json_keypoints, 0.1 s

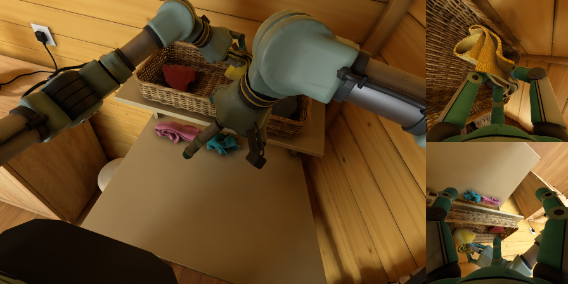R 431 -121 500, 18 32 -93, 0 95 32, 140, tips 0 -78 146, 67 39 146, -67 39 147. L 753 -95 455, 52 -59 -61, 62 -23 75, 3, tips 0 20 146, 4 0 148, -5 0 148. Base. Camera 118 -174 874, 60 13 -79, 29 -95 7
{"right": {"points": [410.0, -159.3, 611.7, 431.2, -197.3, 474.1, 431.2, -45.6, 525.5], "thumb": [0.0, -78.4, 146.4], "index": [67.5, 38.7, 146.4], "middle": [-67.5, 39.1, 146.6]}, "left": {"points": [690.6, -23.9, 528.8, 760.4, -97.7, 463.9, 745.9, -92.4, 446.4], "thumb": [0.0, 20.1, 145.9], "index": [3.9, 0.0, 147.7], "middle": [-5.1, 0.3, 148.3]}, "base": [0.0, 0.0, 0.000]}

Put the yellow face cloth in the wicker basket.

{"right": {"points": [410.1, -159.4, 611.7, 431.3, -197.7, 474.0, 431.3, -45.5, 525.5], "thumb": [0.0, -77.8, 146.0], "index": [68.4, 39.6, 146.1], "middle": [-67.8, 39.0, 146.7]}, "left": {"points": [699.8, -28.0, 520.6, 784.8, -103.5, 468.2, 737.6, -88.2, 417.6], "thumb": [0.0, -12.7, 124.6], "index": [-37.5, 22.3, 100.2], "middle": [38.1, 22.1, 99.7]}, "base": [0.2, 0.0, 0.000]}
